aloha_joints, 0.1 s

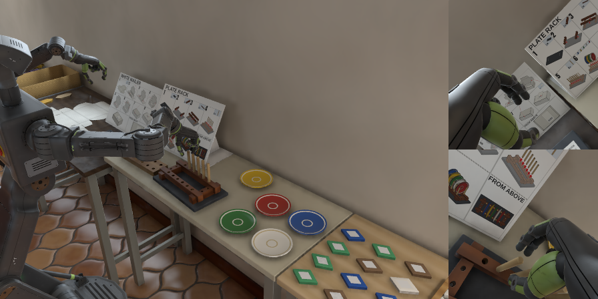R joints 90 53 -98 102 -125 62 -116, 560 -244 140, 0 1 -100, 100 -7 0, 37, tips 15 21 124, 24 72 125, 6 73 125, -10 39 63, -21 38 57. L joints 95 73 -67 116 81 -73 30, 480 290 346, 17 -5 -98, -95 25 -18, 44, tips 15 -17 124, 24 -76 126, 6 -76 125, -10 -40 66, -22 -39 59. Torso joints 472. Base. Camera -357 -1463 998, 59 64 -49, 72 -69 -3
[1.652, 1.273, -1.165, 2.018, 1.407, -1.268, 0.524, 0.46, 0.015, -0.017, 0.124, 0.024, -0.076, 0.126, 0.006, -0.076, 0.125, -0.010, -0.040, 0.066, -0.022, -0.039, 0.059, 1.567, 0.927, -1.708, 1.784, -2.181, 1.078, -2.021, 0.38, 0.015, 0.021, 0.124, 0.024, 0.072, 0.125, 0.006, 0.073, 0.125, -0.010, 0.039, 0.063, -0.021, 0.038, 0.057, 0.472, 0.000, 0.000, 0.000]

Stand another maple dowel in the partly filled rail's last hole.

[1.652, 1.273, -1.165, 2.018, 1.407, -1.268, 0.523, 0.46, 0.015, -0.018, 0.124, 0.024, -0.076, 0.125, 0.006, -0.076, 0.125, -0.010, -0.040, 0.066, -0.021, -0.039, 0.060, 1.609, 0.904, -1.686, 1.827, -2.153, 1.152, -1.994, 0.39, 0.015, 0.021, 0.124, 0.024, 0.073, 0.125, 0.006, 0.073, 0.125, -0.010, 0.040, 0.064, -0.020, 0.039, 0.059, 0.472, 0.000, 0.000, 0.000]
